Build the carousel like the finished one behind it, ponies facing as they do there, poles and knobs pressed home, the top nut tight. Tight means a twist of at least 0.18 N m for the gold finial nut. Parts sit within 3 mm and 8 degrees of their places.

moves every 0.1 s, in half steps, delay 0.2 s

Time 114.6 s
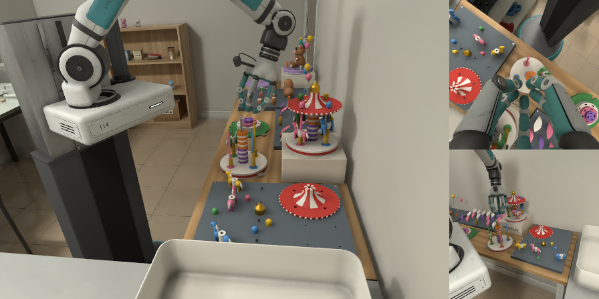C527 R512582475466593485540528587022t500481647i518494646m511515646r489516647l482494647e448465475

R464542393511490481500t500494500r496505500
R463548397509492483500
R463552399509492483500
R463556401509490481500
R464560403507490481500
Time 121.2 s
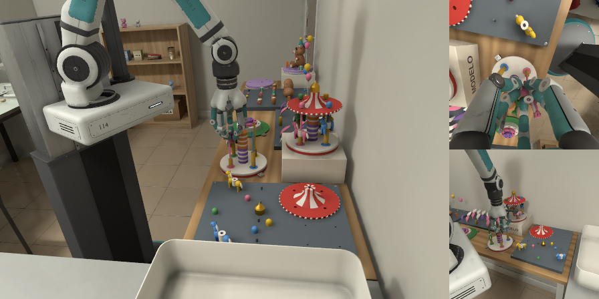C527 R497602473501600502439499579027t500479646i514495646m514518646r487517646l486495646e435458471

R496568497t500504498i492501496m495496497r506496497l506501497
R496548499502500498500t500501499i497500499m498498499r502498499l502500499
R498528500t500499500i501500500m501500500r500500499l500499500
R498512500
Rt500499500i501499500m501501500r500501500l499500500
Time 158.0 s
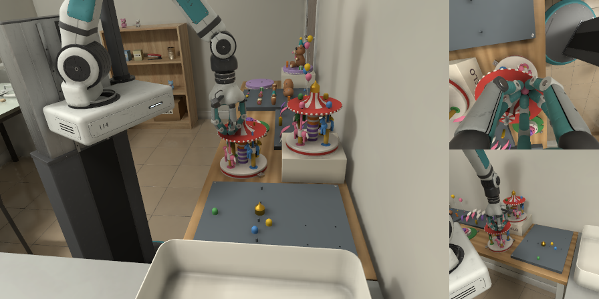C527 R496596475500600500468500595018t500484646i516494646m510515646r490514646l485495645e428455472

R481458412500514500500t500497500i503500500m501501500r499502500l496499500
R476484393500518500500l497499501
R475514389500520500500
R476536391498518500500t500499501r499501501l499500501
R477556399498516500500
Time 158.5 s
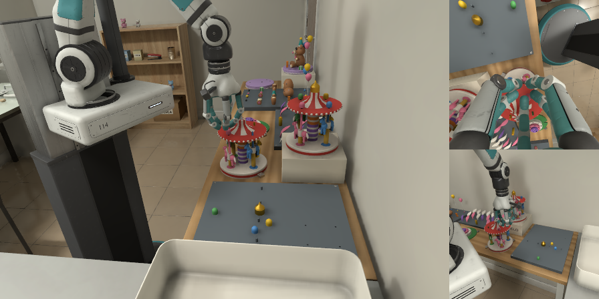C527 R491587456500600501480499598024t500480646i519494646m511516646r489516646l481494646e420453467

R480570406498516500500
R481582414498516500500
R482586420498514500500
R483584427498512500500
R484576435498510500500
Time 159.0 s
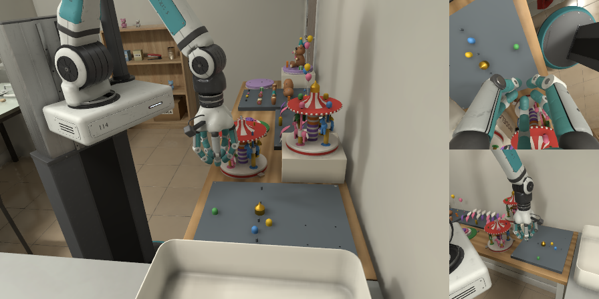C527 R486604431500600501495499600025t500480647i519494646m512517646r488517647l481494646e434459454

R487556453498508500500
R490534470
R494516487498502500500
hold
hold
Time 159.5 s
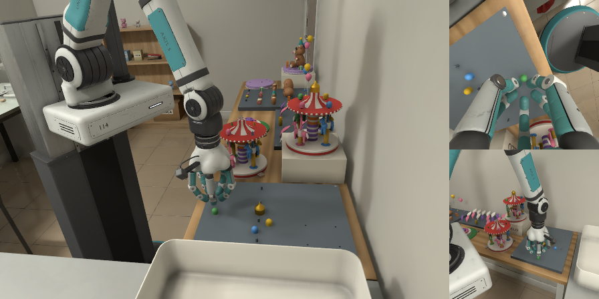C527 R484619417500600500502500600025t500480647i519494646m512517646r488517647l481494646e443467443

R498498500
R498500500
R498510500
R500522500
R498532500
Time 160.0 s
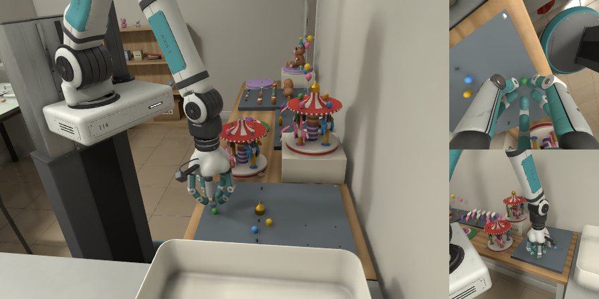C527 R483620417500600500502500600025t500480647i519494646m512517646r488517647l481494646e443467443

R498534502t500503499i499500500m500499500r501498499l501500500
R498528502t500506499i496501500m498497500r503495499l505501500
R498518500t500506500r503495500
R496508499i496501500m498497500l505502500
Rt500504500i496501500m498496500r503496500l505502500
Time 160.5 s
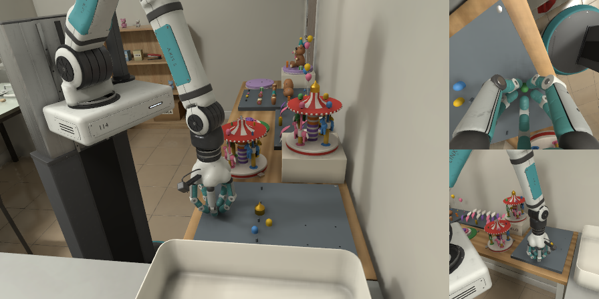C527 R484628418500600500502500600020t500483646i518494646m511516646r489515646l483494647e449472440

Rt500505500i496501500m498497500r503496500l505502500
R498500500t500502500i496501500m497496500r501499500l505502500
R498498500t500502499i498501499m499499499r502498499l502501499
R498486500t500505497i494502496m496495496r504494496l506502496
R499470504t500508495i490503494m493491494r507490493l511503493
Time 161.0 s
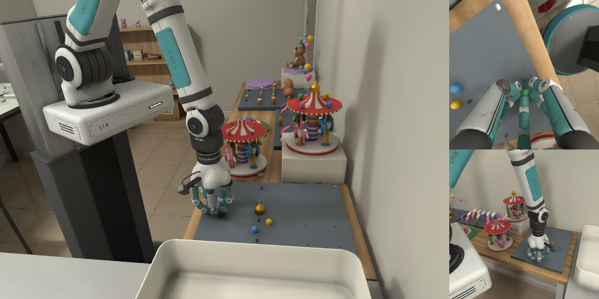C527 R484628418500600500502500600013t500487648i514495647m509513647r491512648l488496648e449472440

R502446525t500509495i488504493m492489493r508488492l513504492
R505428547t500509495l512504493
R510416566
R512414579502500500500m493491493
R515416583
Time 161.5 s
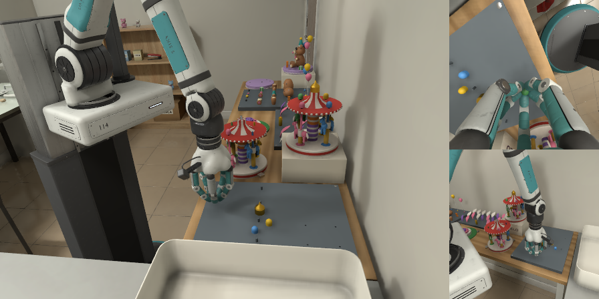C527 R485616424500600499502501600011t500488647i513496646m509512646r492511647l489496647e439463450

R515420585
R514424589
R514428593
R517436598
R518446604
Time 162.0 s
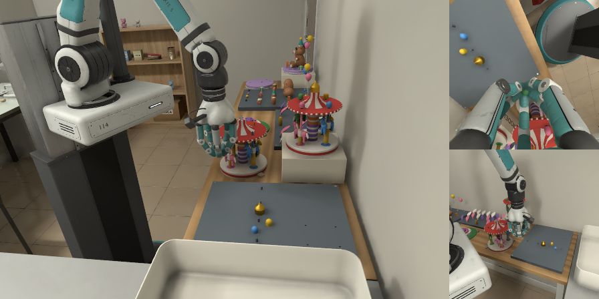C527 R489594447500600499502501600011t500488647i513496646m509512646r492511647l489496647e423454465

R520460608
R521472613
R523486615
R521502613
R516528594
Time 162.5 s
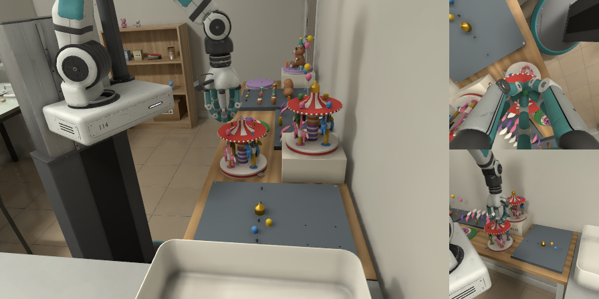C527 R495583476500600499502501600011t500488647i513496646m509512646r492511647l489496647e419453473

R512550569
R507552535
R502540510
R498520498
hold
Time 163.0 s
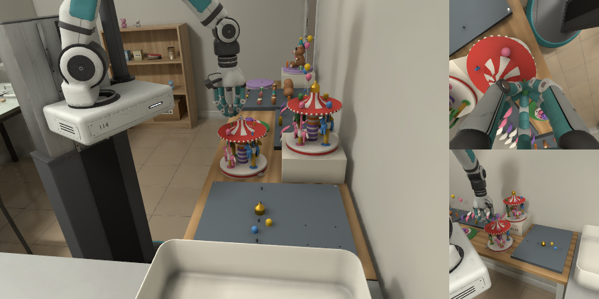C527 R499592494500600500502500600011t500488647i513496646m509512646r492511647l489496647e430456478

hold
hold
R500506500
R500516500
R500518500
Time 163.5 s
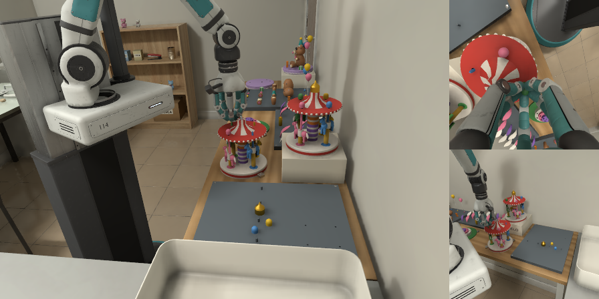C527 R499595494500600500502500600011t500488647i513496646m509512646r492511647l489496647e431457478

R498516498
hold
R498502500
hold
hold
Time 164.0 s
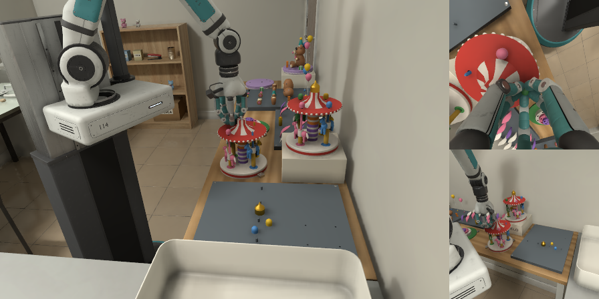C527 R499598494500600500502500600011t500488647i513495646m509512646r492511647l489496646e434458479

R498506500t500512493i485506490m489488491r511486489l516505490
R498512500t500523483i471511476m481476477r520474474l530509475
R498518500t500533472i459514458m474466459r527464456l541513456
R496524499t500534470i458514455m473464455r527463452l542514453
R496524499
R496522499500502500500r527464453
Rl540514455
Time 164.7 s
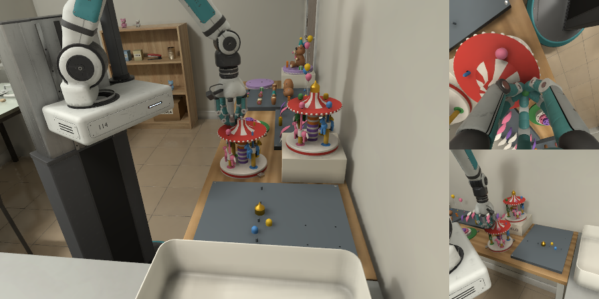C527 R499599494501600500502500600009t500490645i513497645m509511645r493509645l491497644e435458479

Rt500532472r526465455l539514456
R496514499t500530474i459513459m474465459r525467459l537514460
R496502499t500526480i464511468m477469468r523471468l533512469
R496492499t500521485i470509476m481474476r519476476l527510477
R498490500t500518488i473508480m484476480r518479480l523510481
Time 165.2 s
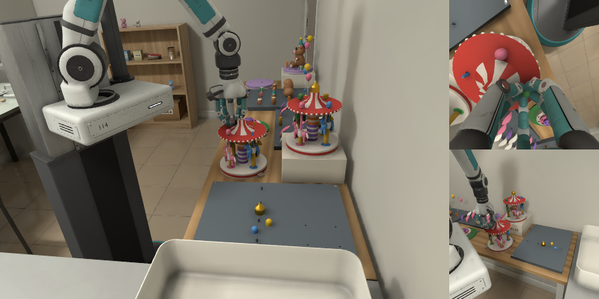C527 R499599494500600500503500600008t500490645i513497645m508512645r492508645l492496644e435458479

Rt500516489i476507483m486479483r517481482l521511483
R498492502t500515491i478506486m488480486r517483484l520511485
Rt500514491i480506486m489481487r516484485l518511486
Rt500511494i484504491m492486491r512488490l514508490
R498498500t500504498i494502497m497495497r504496497l505503497
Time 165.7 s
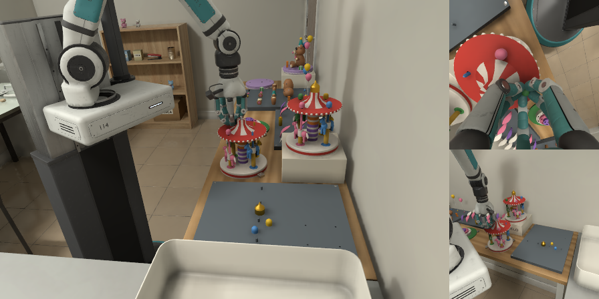C527 R499598494500600500503500600011t500488646i514496646m508513646r490508646l490494646e434458479

R498500500t500500499i500500499m499500500r499500500l500500499
Rt500500499i500500499m500501499l500500499
Rt500500499i500500499m500501499r500500499l500500499
Rt500500499i500500499r500501499l500500499
R498496500t500498499i502499499m502502500r499503499l498500499
R498484500i503499499m502503500
R498468498
R500440488500498500500t500498501i501500501m501501501r499502501l497500501
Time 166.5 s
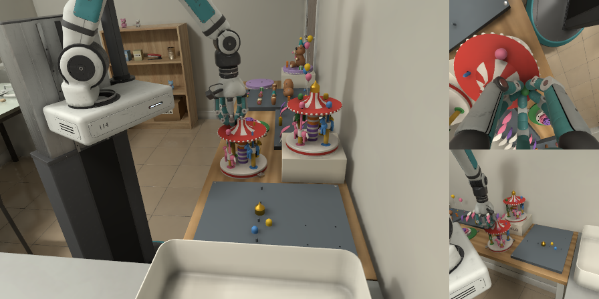C527 R499597494500600500503500600017t500485645i517495645m510515645r489511645l487493645e433457479

R502418472t500498501i500500501m500499501r500503501l496500501
R507422442500498500500t500497501
R514442411500496500500t500496500i501499500m501500500r500504500l495500501
R519470392500494500500t500493500i505498500m503503500r497506500l493499501
R522494386498494500500t500493500i507497500m504505500r496507500l492498500
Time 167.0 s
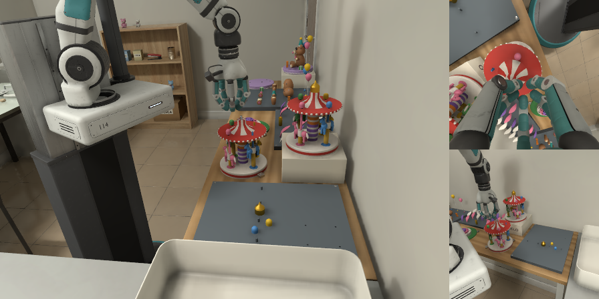C527 R501580483501600501501499600021t500481646i518495646m511516646r488514646l483493646e421453473

R520516386498494502500i506498501l494499501
R519530388498494502500
R519544392498494500500
R518554396498494498500m501501500
R515564401
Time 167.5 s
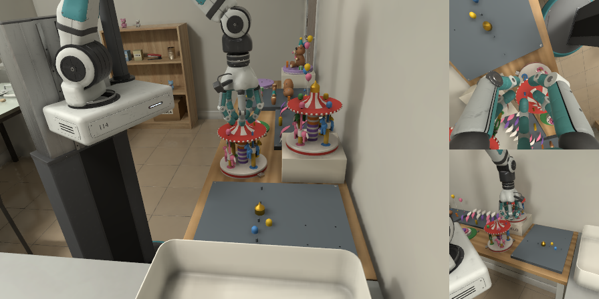C527 R507585453500600501495499600035t500475646i525492647m515521646r484521646l475492647e430456466

R515572405498496500500
R514576409498494500500
R513578413
R513576419498496500500
R511568429498496500500
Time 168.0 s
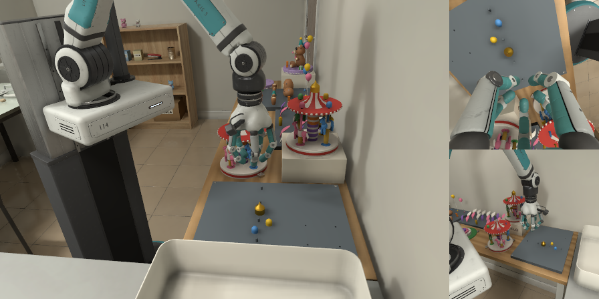C527 R511603428500600501491499600036t500475646i525492647m515521646r484521646l475492647e446466453

R508550447
R503530468498498498500
R498512486
hold
R498498500
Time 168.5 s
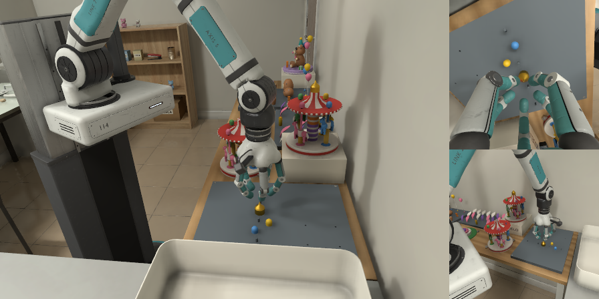C527 R513615416500600500489500599036t500475646i525492647m515521646r484521646l475492647e454474444

hold
R498502500
R498514500
R498530500
R498546500
R498552500500500500500t500501501i498500500m500499501l503501500
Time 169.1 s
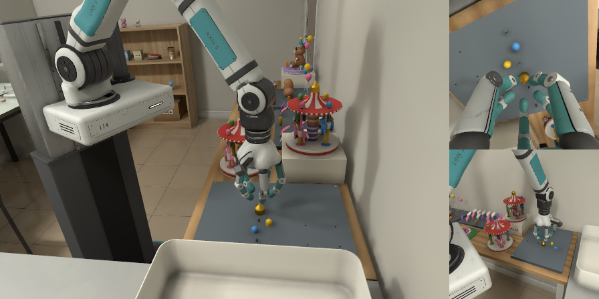C527 R513617416500600500489500599036t500475646i525492647m515521646r484521646l475492647e456476444

R496542501t500504501i495501500m498496501r503497501l506502500
R496526501m497496500r503497500
R498510500t500506499i495502499m496495499r503496500l506502499
R498502500t500506499i495502499m496495499r503495499l506502499
Rt500506500i495502500r503496500l506502500
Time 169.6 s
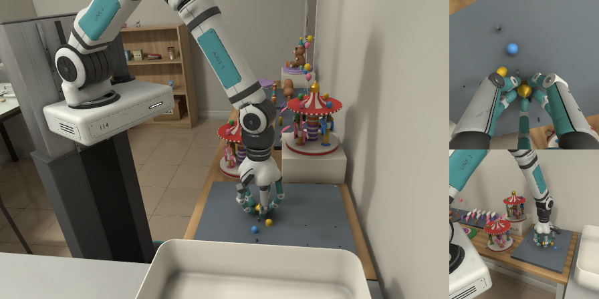C527 R513628416500600500489500599030t500478647i521493647m513518647r486519647l480494647e460482441

Rt500499500i500500501m500499500r503496500l501500500
R498496500t500503498i496501498m497496497r503497498l505501497
R498482500t500508495i489504493m492490493r506491493l512503492
R497462504500498500500t500513493i482506489m489485490r510486490l518505489
R494436527500484500500t500513493m489485490r510486490
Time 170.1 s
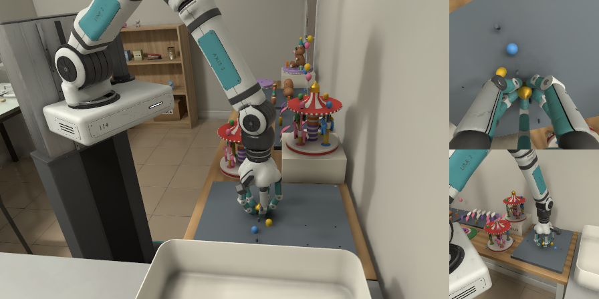C527 R513628416500600500489500599023t500481647i519494647m512516647r489516647l483495647e460481442

R489418557500468500500
R489410581500454500500
R487412595500446500500i484507490
R488418601502442500500
R488422603502442502500
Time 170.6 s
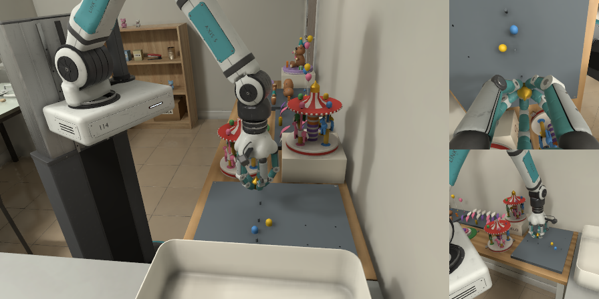C527 R512609429500600499464501593021t500482646i517494646m511515646r489515646l484495646e448467454

R485428607502440502500
R485434611502436500500
R486440615502434500500
R486448619500434500500
R486458617500434500500
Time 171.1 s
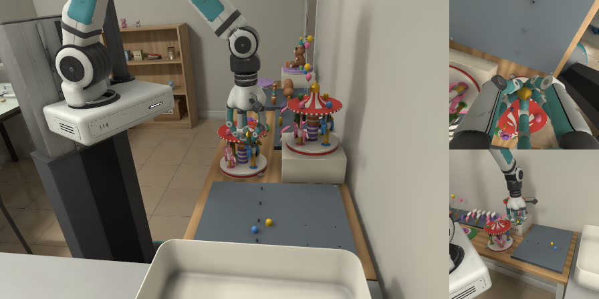C527 R509590458500600500419500559021t500482646i517494646m511515646r489515646l484495646e433457468

R485470607502438502500
R491494571502458502500
R497514534502480500500
R498516510
hold
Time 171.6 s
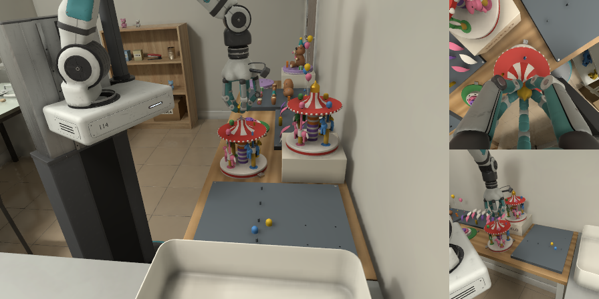C527 R506583483500600499401500514021t500482646i517494646m511515646r489515646l484495646e429455474

hold
hold
R498506500i484507490r510488492l518504490
R498514498502498500500
R498516498
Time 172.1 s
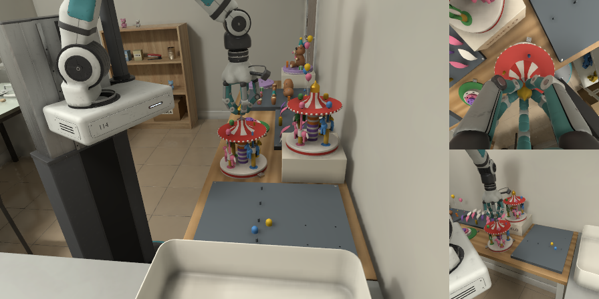C527 R506585484500600500401500513021t500482646i517494646m511515646r489515646l484495646e430456474

R498514500500500498500
hold
R498500500
R498500500500500500500
hold
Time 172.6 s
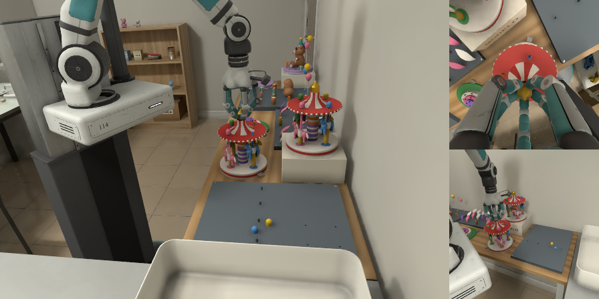C527 R506588484500600500401500512021t500483646i517494646m511515646r489515646l484495646e431456475

R498500500500508500500
R498500500500544500500
R498500498500582500500
R498500498500602500500
R498500500500606500500
R498500500500608498500i484508490l518502490
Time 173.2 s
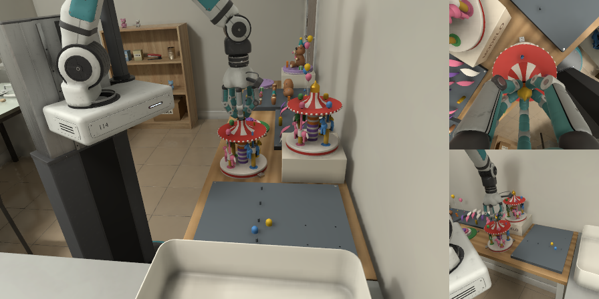C527 R506588483500600500418500558021t500483646i517494646m511515646r489515646l484496646e431456475

R498500500500608498500
R498500500502608500500
R498500500502606500500
R498500500500606500500
R498500500500608500500
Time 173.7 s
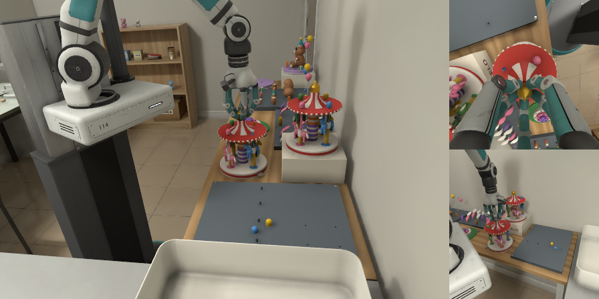C527 R506588483500600500502500600021t500482646i517494646m511515646r489515646l484495646e431456474

R500500500500608500500
R500500500500606500500
R500500502500606498500
R500500500500608498500
R500500500500608498500
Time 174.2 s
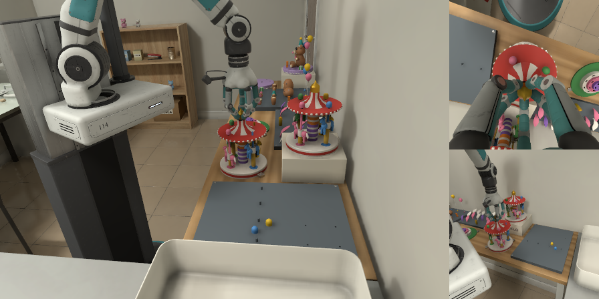C527 R506588483500600499578501562021t500482646i517494646m511515646r489515646l484495646e432457475

R500500500500606500500
R500500500502606500500
R500500500502608498500
R500500500500608498500
R500500500500606500500
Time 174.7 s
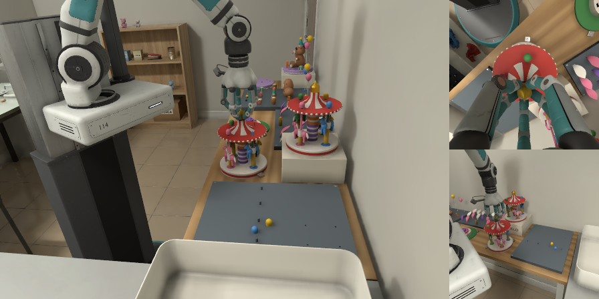C527 R506588483499600500592500461021t500482646i517494646m511515646r489515646l484495646e432457475

R500500500500606500500
R500500500500608498500
R500500500500608498500
R500500498500606500500
R500500498500606500500
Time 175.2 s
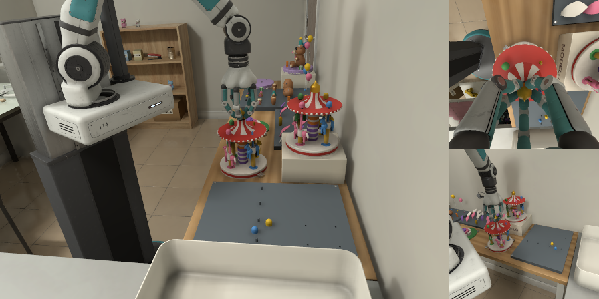C527 R506588484500600500519500402021t500482646i517494646m511515646r489515646l484495646e432457475

R500500498500606498500
R500500498500608498500
R500500498500608500500t500506497i491505495m494492496r505493496l510502495
R500500498500606500500t500501500i499501500m499499500r501499500l501500500
R500500498500596500500t500499500i501500500m500501500r500501500l499500500
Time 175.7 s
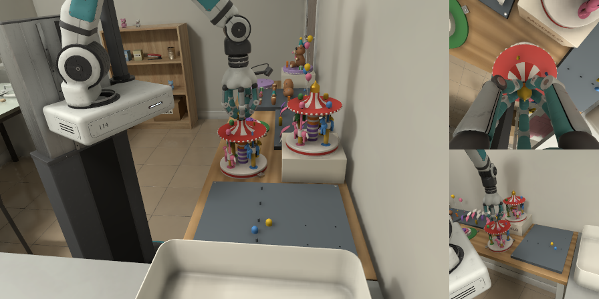C527 R506588484499600500429500429021t500482646i517494646m511515646r489515646l484495646e432457475

R498500498500558500500
R498502500500520500500t500499499i501500499m500500499r500500499l500499499
Rt500499499m501500499r499500499l500499499
R498500500500490498500t500495500i505499500m503503500r497503500l497498500
R498498498500452498500t500495501i506499501m503504500r496504500l494497500
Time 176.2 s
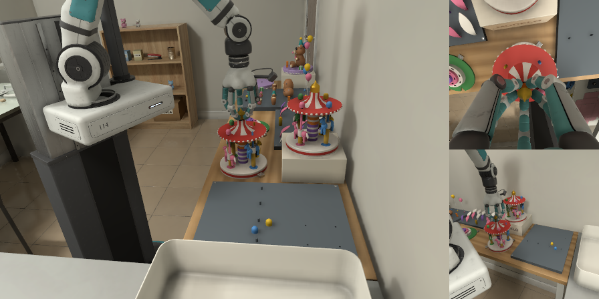C527 R506589484499600500406500467025t500481646i519493646m512517646r488517646l481495646e432457475

R498498498500416500500t500495501m503504500l494497500
R496498499500398500500i502499500m501502500r499502500l496498500
R496498499500394500500
R498498500500394500500
R498498500500394500500
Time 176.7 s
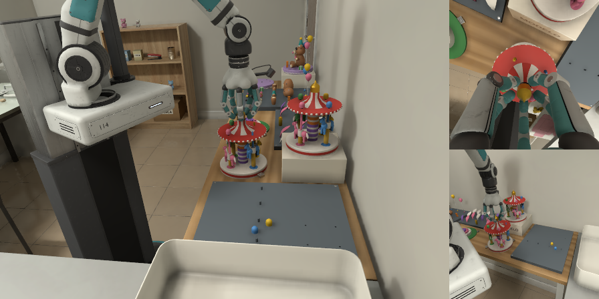C527 R506589484500600500450500413035t500475646i524492646m515521646r484521646l476492646e432457475

R498498500500394500500
R498498498500394500500
R498498498500394500500
R496500499500394500500
R496498499500394500500
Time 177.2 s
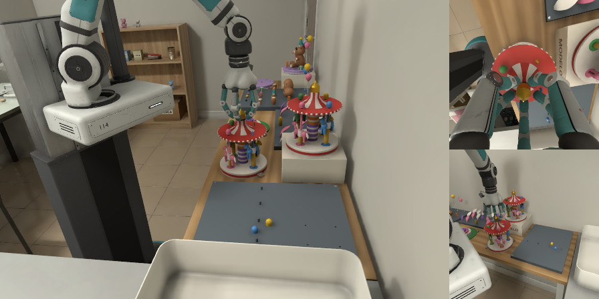C527 R506589483499600500544500410035t500475646i524492646m515521646r485521646l476492646e432457475

R498498500500394500500
R498498500500394500500
R498498500500394500500
R498498498500394500500
R498498498500394500500
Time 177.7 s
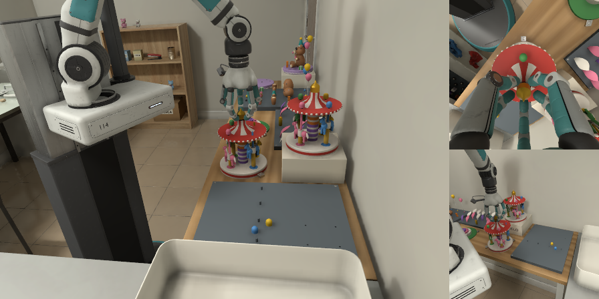C527 R506589484500600500599500486035t500475646i524492646m515521646r485521646l476492646e432457475

R498498500500394500500
R498498500500394500500
R498498500500394500500
R498500500500394500500
R498500500500394500500
